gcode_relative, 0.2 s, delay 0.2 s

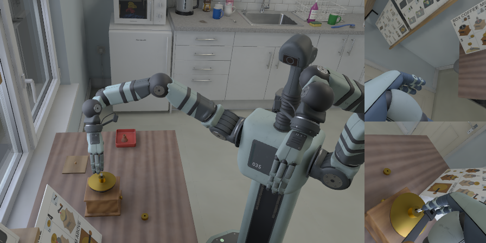R 424 -545 191, -9 -9 -99, 66 74 -13, 81, tips 13 -19 99, 18 80 107, 3 96 103, -11 94 100. L 452 109 505, 0 0 -100, -100 0 0, 81, tips 13 10 103, 18 -89 104, 3 -89 105, -11 -90 102. Base. Camera 1088 230 1023, -71 -45 -54, -57 82 7

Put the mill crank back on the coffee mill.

T1 G91 G1 X-3.2 Y4.3 Z-1.9 A2.4 B2.0 C0.6 S80.0
T1 M100 (ring) 0.0 -1.2 0.4
